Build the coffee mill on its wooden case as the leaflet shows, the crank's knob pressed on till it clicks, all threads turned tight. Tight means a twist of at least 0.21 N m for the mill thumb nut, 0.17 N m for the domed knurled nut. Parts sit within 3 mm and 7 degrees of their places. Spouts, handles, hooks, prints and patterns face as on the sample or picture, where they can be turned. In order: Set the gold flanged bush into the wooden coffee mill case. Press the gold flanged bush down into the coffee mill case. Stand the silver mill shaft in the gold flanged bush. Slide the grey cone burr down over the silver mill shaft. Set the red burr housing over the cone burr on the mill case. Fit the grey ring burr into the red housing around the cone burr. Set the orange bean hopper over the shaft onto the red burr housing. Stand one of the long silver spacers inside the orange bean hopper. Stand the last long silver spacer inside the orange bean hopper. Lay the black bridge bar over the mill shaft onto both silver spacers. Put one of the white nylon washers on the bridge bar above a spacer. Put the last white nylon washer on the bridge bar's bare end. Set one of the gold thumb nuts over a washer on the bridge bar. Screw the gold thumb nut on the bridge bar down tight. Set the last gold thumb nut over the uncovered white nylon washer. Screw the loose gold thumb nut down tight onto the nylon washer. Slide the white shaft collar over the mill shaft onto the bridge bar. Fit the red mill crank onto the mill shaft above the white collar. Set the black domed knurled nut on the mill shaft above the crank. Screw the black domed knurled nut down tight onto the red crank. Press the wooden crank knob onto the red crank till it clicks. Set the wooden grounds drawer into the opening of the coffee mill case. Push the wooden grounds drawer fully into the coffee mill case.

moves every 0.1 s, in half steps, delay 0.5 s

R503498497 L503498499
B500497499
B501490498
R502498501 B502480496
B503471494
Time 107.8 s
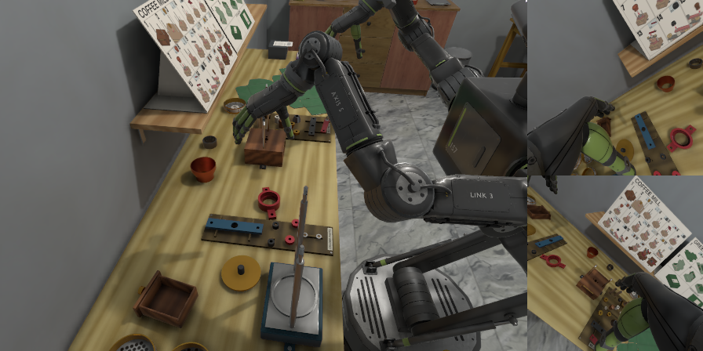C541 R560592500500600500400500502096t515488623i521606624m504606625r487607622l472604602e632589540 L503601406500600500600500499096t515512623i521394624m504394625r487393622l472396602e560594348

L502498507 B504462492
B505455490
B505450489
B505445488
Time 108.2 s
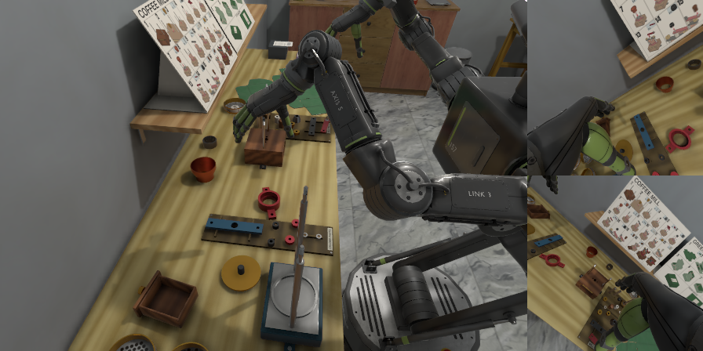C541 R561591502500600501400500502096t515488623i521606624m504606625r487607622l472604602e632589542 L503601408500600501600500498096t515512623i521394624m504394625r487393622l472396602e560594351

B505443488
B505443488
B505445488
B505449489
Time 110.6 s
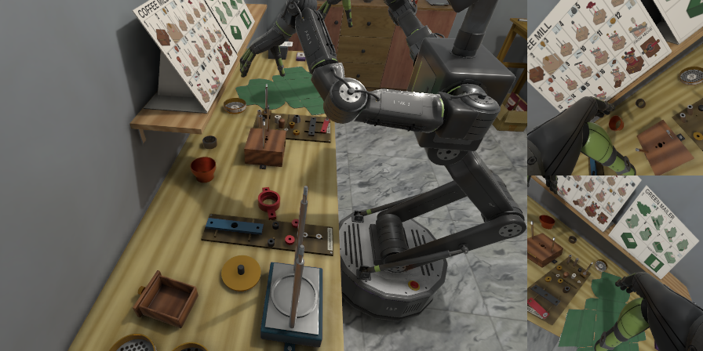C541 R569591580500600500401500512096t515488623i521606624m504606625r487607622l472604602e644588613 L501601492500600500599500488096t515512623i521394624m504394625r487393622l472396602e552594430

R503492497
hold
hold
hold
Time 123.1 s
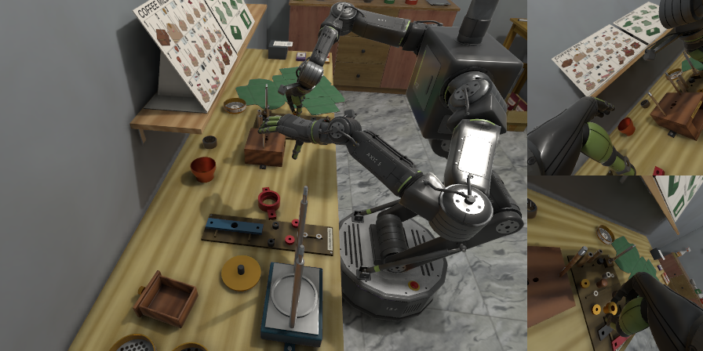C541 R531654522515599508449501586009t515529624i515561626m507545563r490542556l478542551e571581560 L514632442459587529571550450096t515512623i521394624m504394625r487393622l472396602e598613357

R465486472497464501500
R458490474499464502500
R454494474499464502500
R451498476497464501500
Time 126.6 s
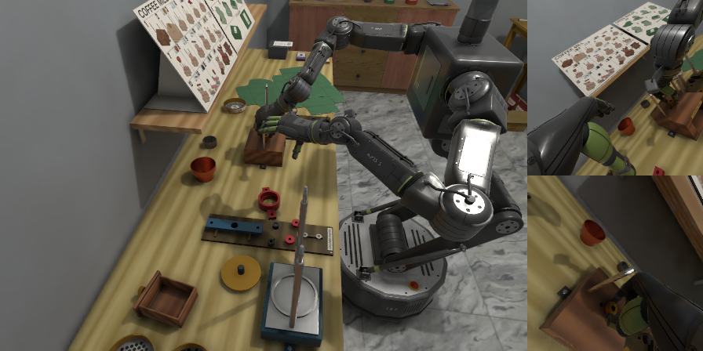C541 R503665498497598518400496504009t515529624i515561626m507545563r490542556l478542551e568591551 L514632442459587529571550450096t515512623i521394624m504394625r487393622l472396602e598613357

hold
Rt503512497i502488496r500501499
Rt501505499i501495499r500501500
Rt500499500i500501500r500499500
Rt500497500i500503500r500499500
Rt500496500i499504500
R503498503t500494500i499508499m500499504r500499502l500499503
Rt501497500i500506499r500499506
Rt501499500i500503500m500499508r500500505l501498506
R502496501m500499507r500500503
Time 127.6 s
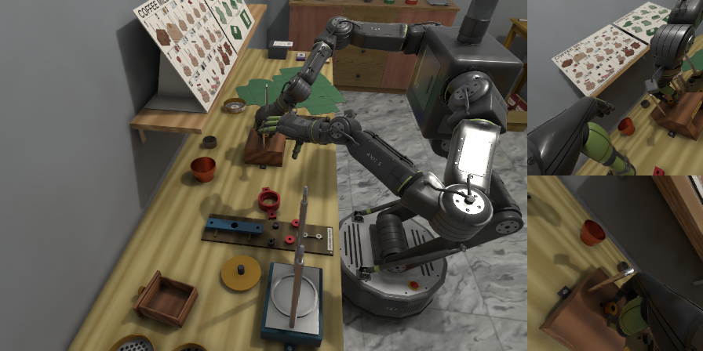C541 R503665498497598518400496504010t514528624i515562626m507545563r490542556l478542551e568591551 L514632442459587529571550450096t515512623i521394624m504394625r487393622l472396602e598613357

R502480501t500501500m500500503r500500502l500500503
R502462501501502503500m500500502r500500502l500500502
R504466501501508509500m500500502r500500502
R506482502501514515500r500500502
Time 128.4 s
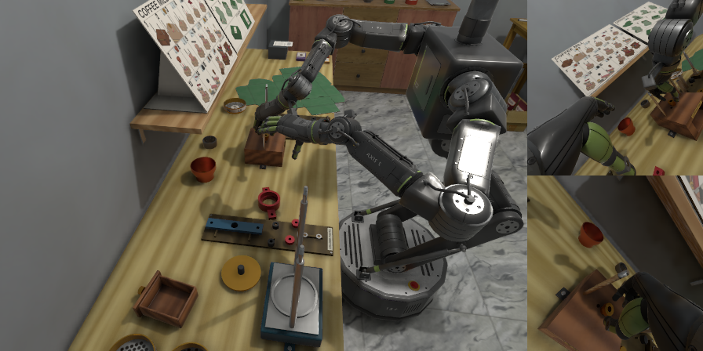C541 R503661498496598518400495505018t515524624i515570626m507543571r490541563l478540558e568589551 L514632442459587529571550450096t515512623i521394624m504394625r487393622l472396602e598613357

R506496500503520520500e496504475
R506498500501520520500
R506498500501518520500
R506498500503518520500
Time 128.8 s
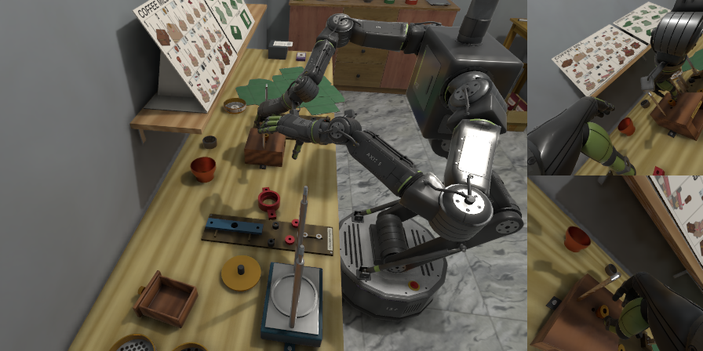C541 R503659498485597519403482517018t515524624i515570626m507544574r490541565l479539559e568589550 L514632442459587529571550450096t515512623i521394624m504394625r487393622l472396602e598613357

R506496502502518522500
R506498500501518522500
R504498501501520520500e499536474
R504496501501518520500e500544477
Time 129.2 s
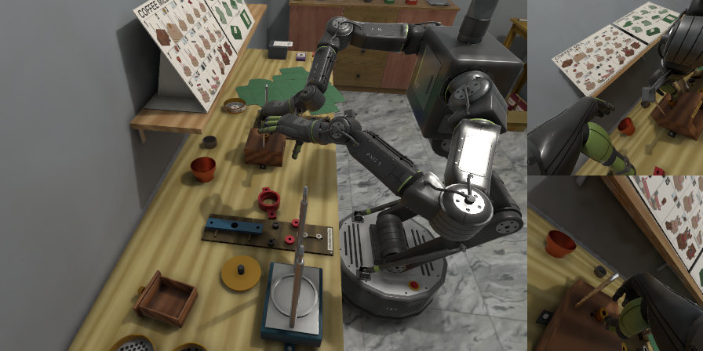C541 R503658498473593524411467530018t515524624i515570626m507544574r490541565l479539559e567590545 L514632442459587529571550450096t515512623i521394624m504394625r487393622l472396602e598613357

R506498502503514516500e502540484
R504496501502510511500
R504500501500506506500
hold
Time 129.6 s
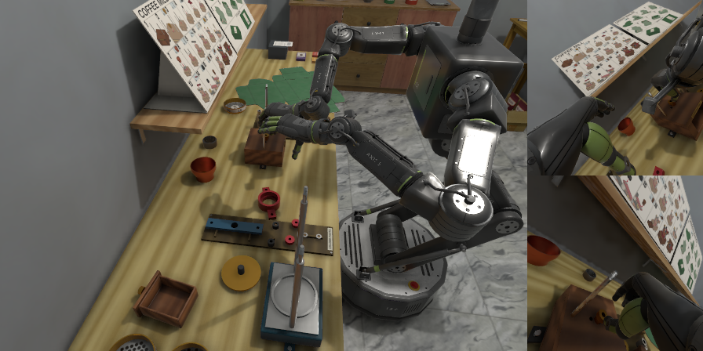C541 R504658498462588529422453541018t515524624i515570626m507544574r490541565l479539559e566594539 L514632442459587529571550450096t515512623i521394624m504394625r487393622l472396602e598613357

hold
hold
Rt509505501i500503500m499500503r500499501
Rt535521495i500527499m498504523r500499512l500500502
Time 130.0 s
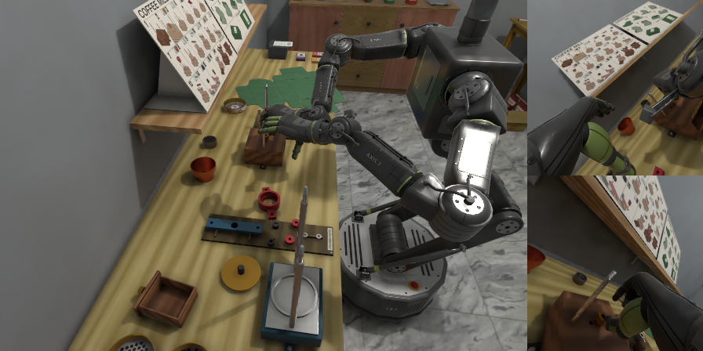C541 R504657498455582534433443549018t515524624i515570626m507544574r490541565l479539559e566602536 L514632442459587529571550450096t515512623i521394624m504394625r487393622l472396602e597614357

Rt550540480i506557486m496541549r498516542l498504524
Rt540555464i507560476m499594533r493564551l489530543
Rt506559456i508539477m501597503r493597521l483576527
Rt488542467i507518485m500561481r495584487l483577499
Rt495517485i504504496m500518488r499533485l491540488
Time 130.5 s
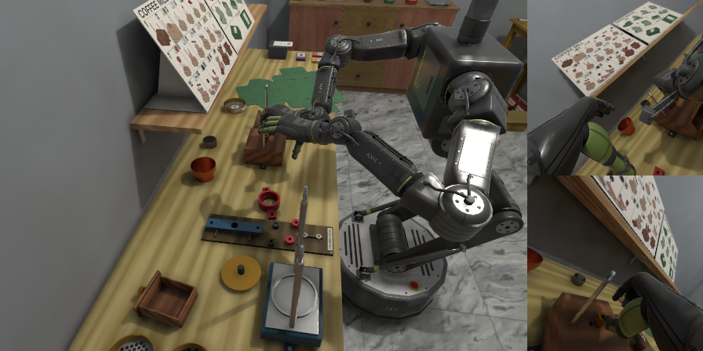C541 R504657498454582534434443549017t517525624i515571626m506544575r490540566l479539559e566602536 L514632442459587529571550450096t515512623i521394624m504394625r487393622l472396602e597613357

R492490516501502503500t499503497i499493507m499504496r500508494l495522490
R488492521t500487508i493469522m499469516r501485510l498513494
Rt490474513i491438526m500419509r503442514l501488502
R489496519501498498500t480461510i494423515m501406475r506409485l507456491
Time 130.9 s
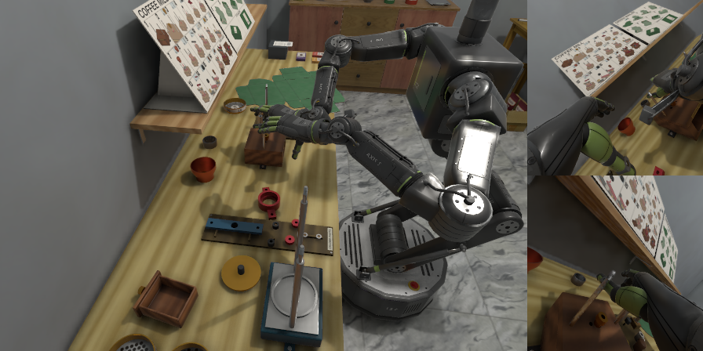C541 R504657498454582534434443549034t570583590i522635606m504629620r484602621l471574605e566602536 L514632442459587529571550450096t515512623i521394624m504394625r487393622l472396602e597613357

Rt472454498i499442502m502436454r506425453l509446464
Rt476467496i501471496r503466453l507461458
Rt485484495r501494477
Rt493494496i500496499m501498493r501499493l503499491
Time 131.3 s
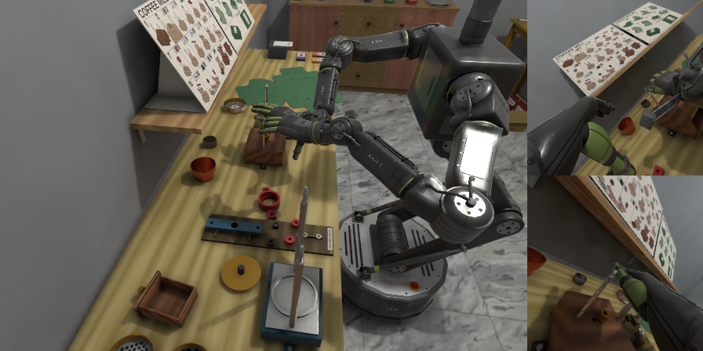C541 R505657495454582535436442550020t558599578i523629611m504640613r483635607l466596603e567603534 L514632441459586529571550450096t515512623i521394624m504394625r487393622l472396602e597614357

Rt497499497i500498500m500500495r500500496l501501496
R502510501i500499500m500500496l501501497e504522501
R504526501t499500498r500501498e505542498
R504526501e506538500
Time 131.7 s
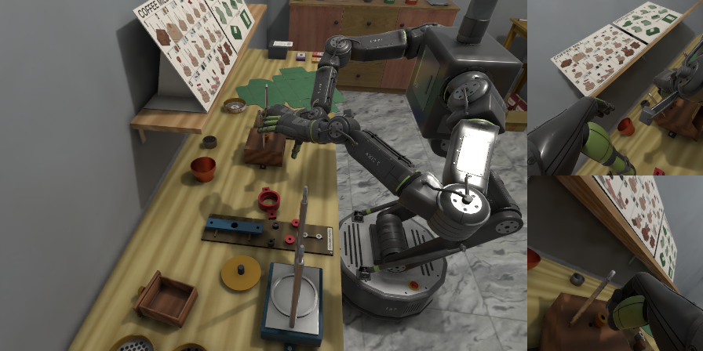C541 R503658498454582535435443550000t529551585i517552626m506545582r489540575l475539572e566602535 L513632442459587529571550450096t515512623i521394624m504394625r487393622l472396602e597614357

R504518501t499500499e505530498
R504508501e502516494
Re501506498
hold
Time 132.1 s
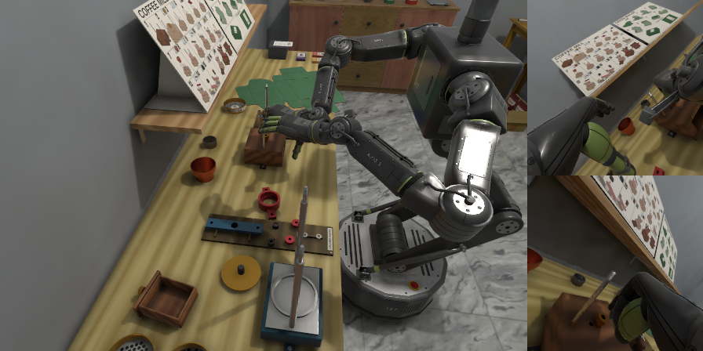C541 R504658497454582535435443549000t522544582i517548625m506544575r490540567l478539561e567604536 L514632442459586529571550450096t515512623i521394624m504394625r487393622l472396602e597613357

Ri500499500
hold
R502502501
R504508501i500499500
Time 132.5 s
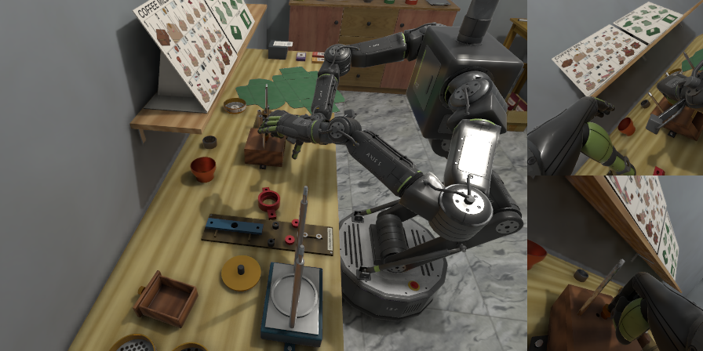C541 R504663497454582535435443550000t521545580i517548625m506544574r490540566l478539560e568610536 L514632442459587529571550450096t515512623i521394624m504394625r487393622l472396602e598613357

R504512500
R504514500
R504516500i501496499
R504516501
R503516503
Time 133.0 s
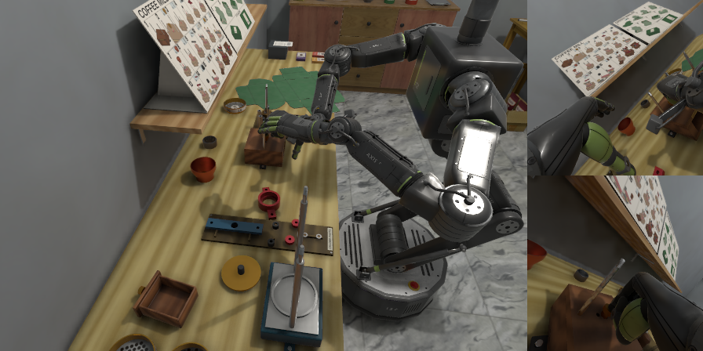C541 R504663497454582535435443549000t521545580i517548625m506544574r490540566l478539560e568610536 L514632442459587529571550450096t515512623i521394624m504394625r487393622l472396602e597613357

R503518503i501493498
R504518501i501492497
R504518501i501491497
R504518501i502489496
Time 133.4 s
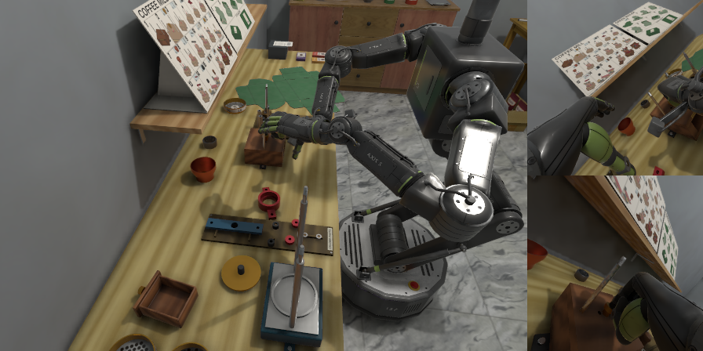C541 R504664497453581535435442549000t521545580i516553626m506544574r490540566l478539560e568611535 L514632442459586529571550450096t515512623i521394624m504394625r487393622l472396602e597614357

R504518501i502486496
Ri502486495
hold
Ri502488496
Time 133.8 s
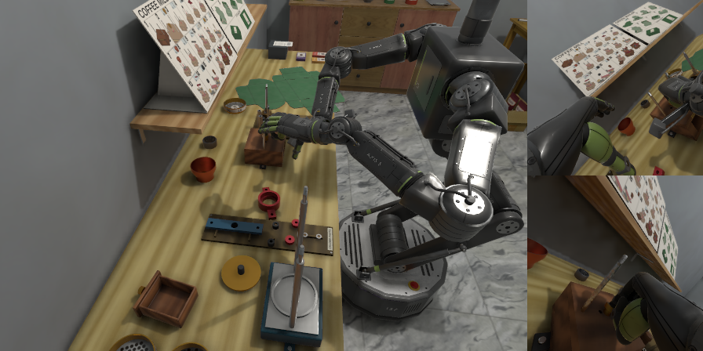C541 R504665497453581535436442549000t521545580i516554626m506544574r490540566l478539560e568612535 L514632442459587529571550450096t515512623i521394624m504394625r487393622l472396602e597614357

hold
R502498501500500500500
R502494501500500496500e501506503
R507488498498500493500e503510510
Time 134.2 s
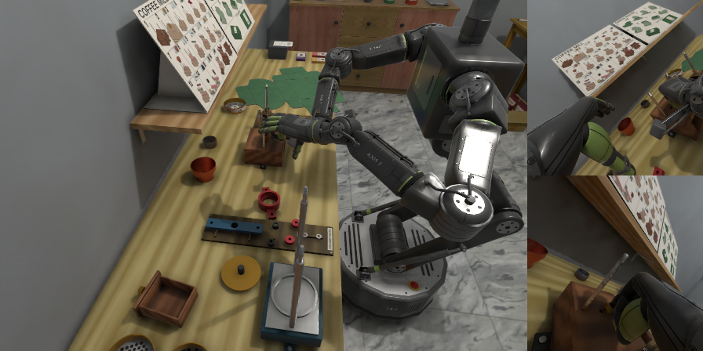C541 R504665497453581535436441549000t521545580i517551625m506544574r490540566l478539560e568612535 L514632442459586529571550450096t515512623i521394624m504394625r487393622l472396602e597614357

R510474495498498495500e502506511
R508460496e500494513
R504460500i500499500
R504470501i500503501
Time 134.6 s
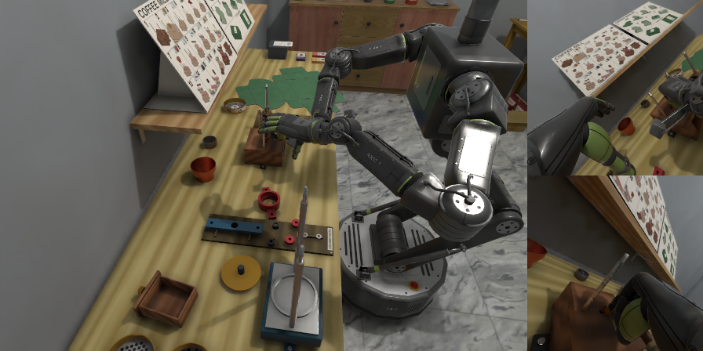C541 R504665497453581536436441549000t521544580i517547624m506544574r490540566l478539560e568612535 L514632442459587529571550450096t515512623i521394624m504394625r487393622l472396602e597614357

R501482503i500502501
R501492503i499504501
Ri499502501
hold
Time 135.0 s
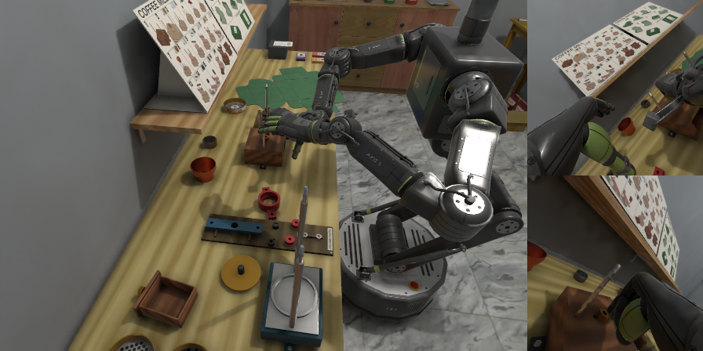C541 R505659496456583534434444549000t521544580i518542622m506544574r490540566l478539560e568613538 L514632442459586529571550450096t515512623i521394624m504394625r487393622l472396602e598613357

Ri500502501
R503510499
R503524497499502502500
R505528498e508532490
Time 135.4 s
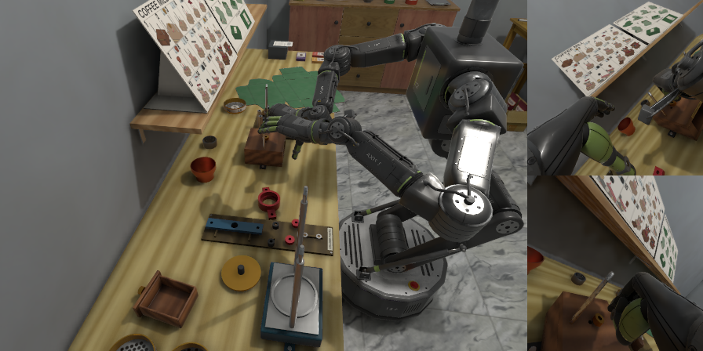C541 R505656496456583534434444549000t521544580i518546624m506544574r490540566l478539560e568611539 L514632442459587529571550450096t515512623i521394624m504394625r487393622l472396602e597613357

R505526498501500503500e510534491
R504520500501500503500e509528493
R503512499e507522494
R502506501
hold
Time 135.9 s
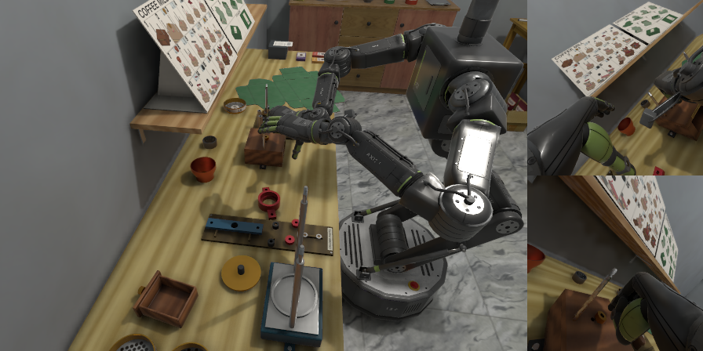C541 R505659496456583535434444550000t521544580i518547624m506544574r490540566l478539560e568613537 L514632442459587529571550450096t515512623i521394624m504394625r487393622l472396602e597613357

hold
Ri499501500
hold
R501504503
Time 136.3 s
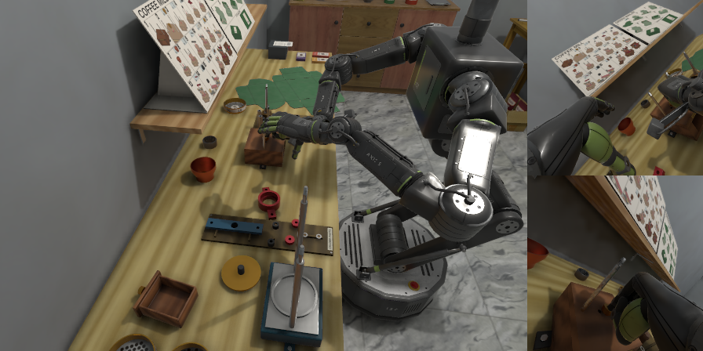C541 R505664495455582535435443550000t521544580i518547624m506544574r490540566l478539560e570619536 L514632442459587529571550450096t515512623i521394624m504394625r487393622l472396602e597613357

R501510503i499502501
R504514501
R503518503
R500520504
R500522506
Ri500499500
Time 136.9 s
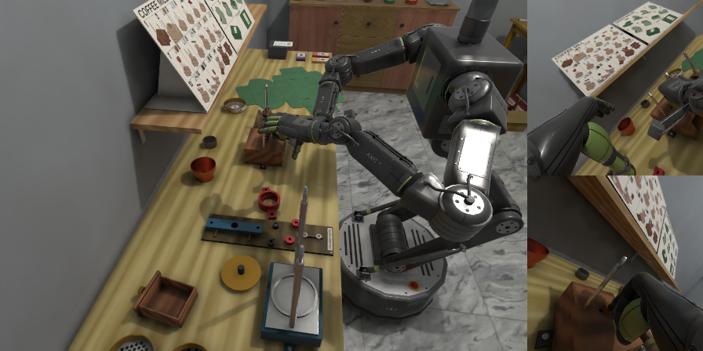C541 R505664495454582535435443550000t521544580i517547624m506544574r490540566l478539560e570620536 L514632442459587529571550450096t515512623i521394624m504394625r487393622l472396602e597614357

hold
hold
R498496506500502496500i500498499e503506503
R497488509500502494500i500497499e504510506
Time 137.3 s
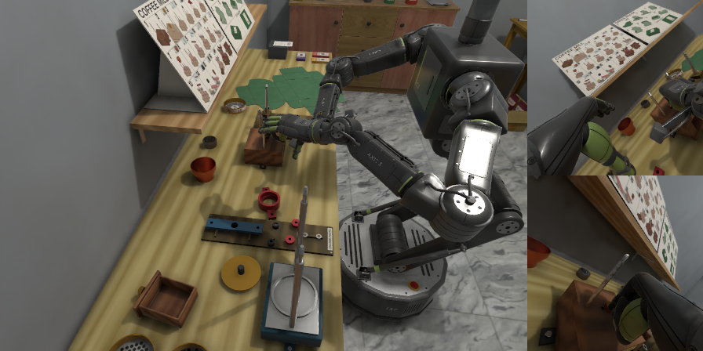C541 R506665495453581535435442550000t521544580i517549625m506544574r490540566l478539560e571621536 L514632441459586529571550450096t515512623i521394624m504394625r487393622l472396602e597614357

R495476513
R498460512
R501458509i500501500
R501468509
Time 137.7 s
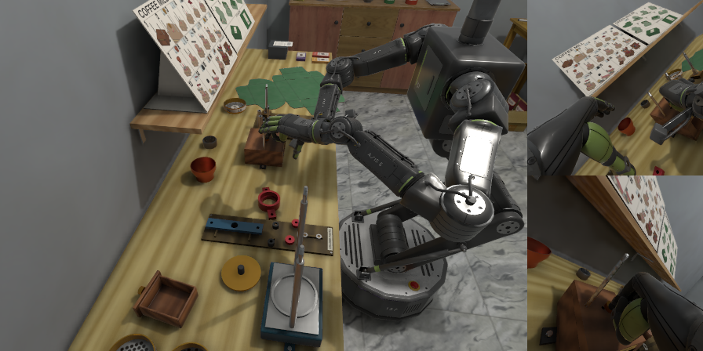C541 R506665494453581535435442550000t521544580i517549625m506544574r490540566l478539560e571621536 L514632441459586529571550450096t515512623i521394624m504394625r487393622l472396602e597614357

R500484504
R499494502
hold
hold
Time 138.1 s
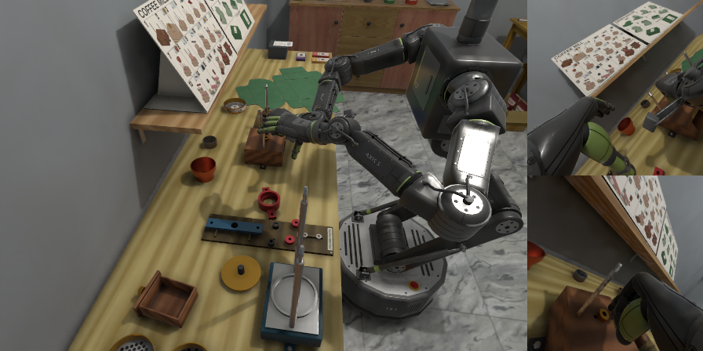C541 R505660497456582535434443550000t521544580i517546624m506544574r490540566l478539560e571621538 L513632442459587529571550450096t515512623i521394624m504394625r487393622l472396602e597614357

R501510503
R499522504499498502500
R498528506
R500526504
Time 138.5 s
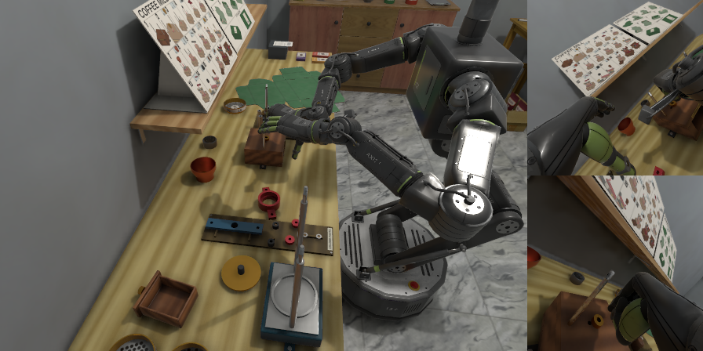C541 R504657497456582535434443550000t521544580i518545624m506544574r490540566l478539560e570619539 L514632442459587529571550450096t515512623i521394624m504394625r487393622l472396602e597613357

R501518503
R501510503
R502504501
R502500501
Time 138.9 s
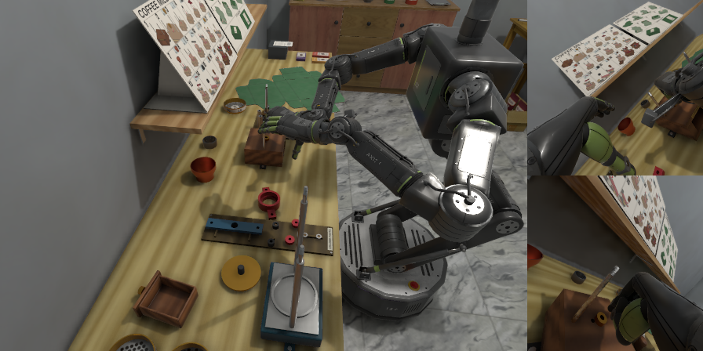C541 R504660498455582535434443550000t521544580i518545624m506544574r490540566l478539560e571620539 L514632442459587529571550450096t515512623i521394624m504394625r487393622l472396602e597613357

hold
hold
R502502501
R502506501
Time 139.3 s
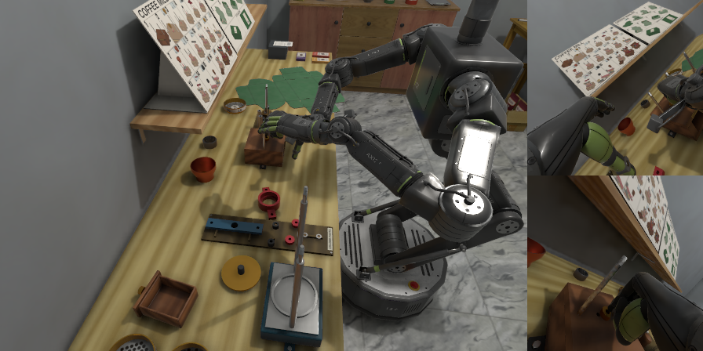C541 R503664498455582535434443550000t521544580i518545624m506544574r490540566l478539560e572623539 L514632442459587529571550450096t515512623i521394624m504394625r487393622l472396602e597613357

R504510501
R503514503
R500520504i499502501
R500524504i499503501
R500526506
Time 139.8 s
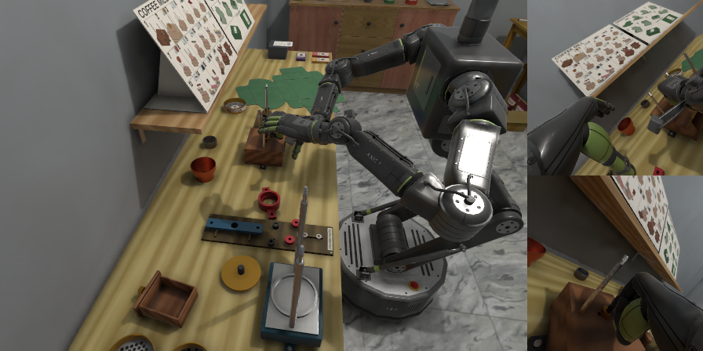C541 R503665498455582535434443550000t521544580i518545624m506544574r490540566l478539560e572623539 L514632442459587529571550450096t515512623i521394624m504394625r487393622l472396602e597613357

R497524508499500497500
R497524509
hold
hold
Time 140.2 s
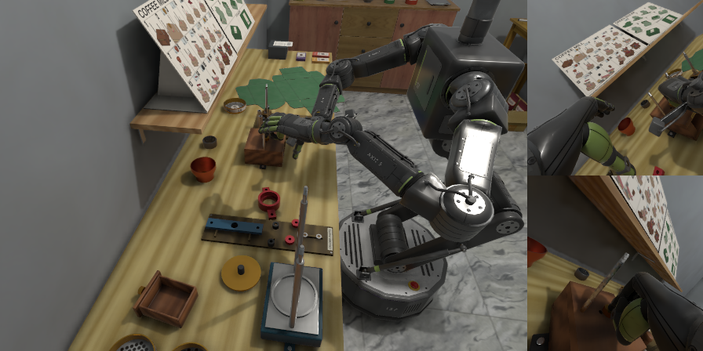C541 R504665497454582535435442550000t521544580i517548624m506544574r490540566l478539560e572624538 L514632442459586529571550450096t515512623i521394624m504394625r487393622l472396602e597613357

R496496505500502494500i500499500
R495490507501502492500
R497474508i500498499
R506458502
R510456497
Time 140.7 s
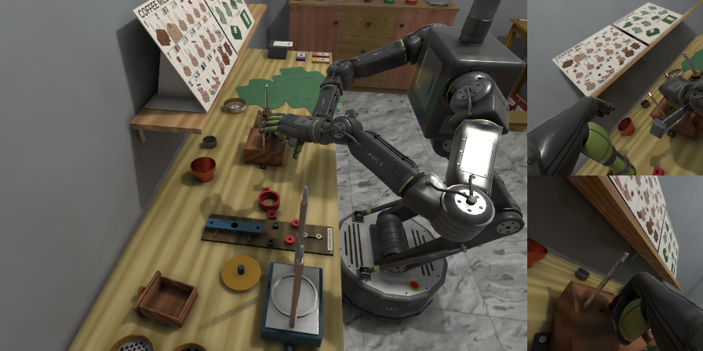C541 R504665497453581534436442550000t521544580i517550625m506544574r490540566l478539560e572624538 L514632441459586529571550450096t515512623i521394624m504394625r487393622l472396602e597614357

R505466498
R502482501i500499500
hold
Ri500501500
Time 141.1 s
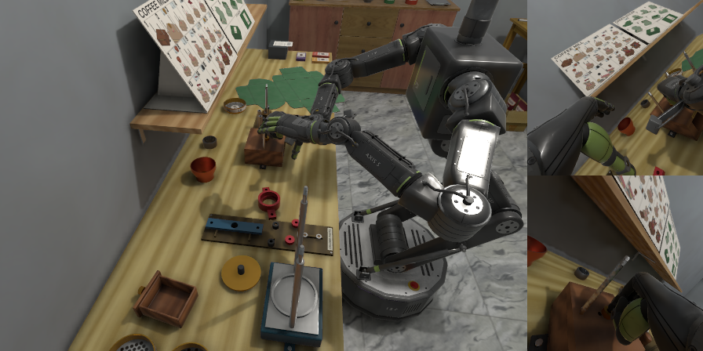C541 R503663498456583535434444550000t521544580i517548624m506544574r490540566l478539560e572623539 L513632442459587529571550450096t515512623i521394624m504394625r487393622l472396602e597614357

hold
hold
R502492501
R502488501i500502501
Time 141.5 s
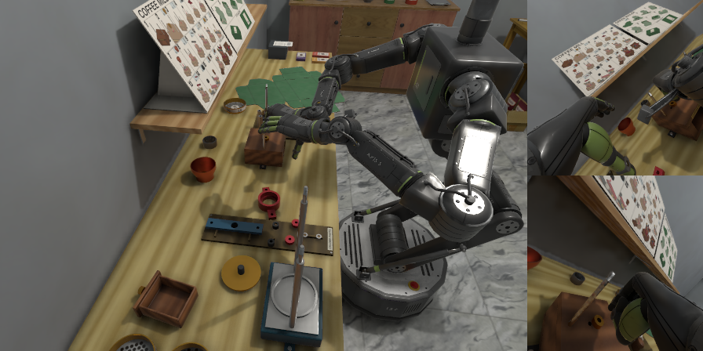C541 R504657497456583535434444550000t521544580i517547624m506544574r490540566l478539560e571620539 L514632442459586529571550450096t515512623i521394624m504394625r487393622l472396602e597613357

hold
hold
hold
Rt500500502i499503501
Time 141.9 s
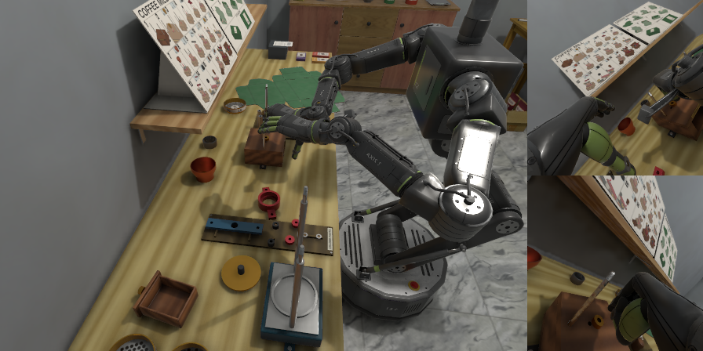C541 R504657497456583535434444550000t521544580i518546624m506544574r490540566l478539560e571620539 L514632442459587529571550450096t515512623i521394624m504394625r487393622l472396602e597613357

Rt499498518i497517504
Rt497481538i497537503
Rt495458540i498548499
Rt496449523i500541496l501500500
hold
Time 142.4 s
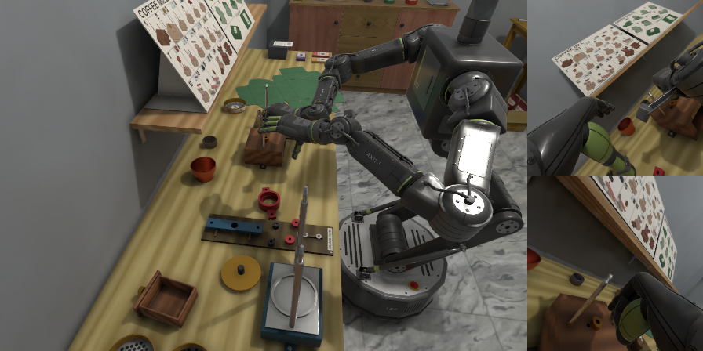C541 R504656497456583535434444550000t521544580i518548625m506544574r490540566l478539560e571620539 L514632442459587529571550450096t515512623i521394624m504394625r487393622l472396602e597613357

Rt499482497
hold
hold
hold
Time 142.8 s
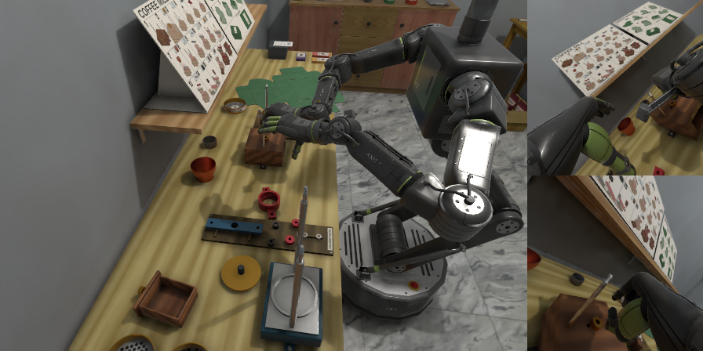C541 R504656497456583535434444550021t518526619i515581629m506544574r490540566l478539560e571620539 L514632442459587529571550450096t515512623i521394624m504394625r487393622l472396602e597613357

R502474501t500517502i500482502
R503450503t500518502e491470507
R507428515497498497500t500515501i500486501e488454526
R514418531496494492500t500511500i500489500
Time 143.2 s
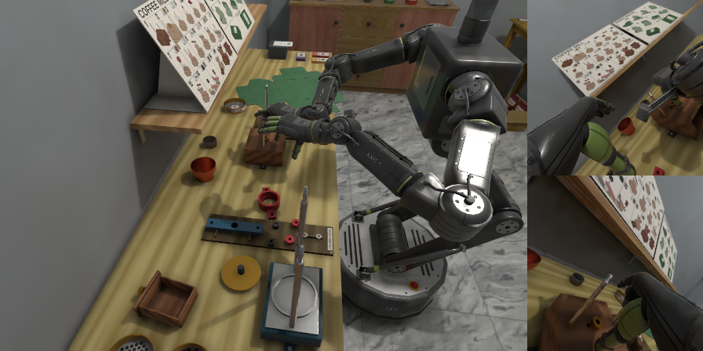C541 R504656497456583535434444550070t515489623i515605624m506544574r490540566l479539560e571620539 L514632442459587529571550450096t515512623i521394624m504394625r487393622l472396602e597613357

R522424555494490487500t500513500i500489500
R529442577491486484500t500513500i500490500
R529460594488484481500t500510500i500488500
R523472600489482477500t500509500i500489500e543480614
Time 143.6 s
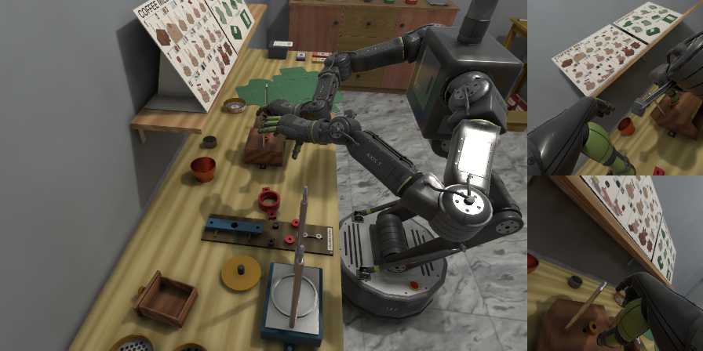C541 R504650497456583535434444550051t515501625i515591626m506544574r490540566l479539560e570616540 L514632442459587529571550450096t515512623i521394624m504394625r487393622l472396602e597613357

R509482602489482477500t500507500i500493500e550478606
R496488603489482479500t500504500e558482598
R485494603489482479500t500502499i500496499e559486584
R479496603489482477500t500501500i500499500
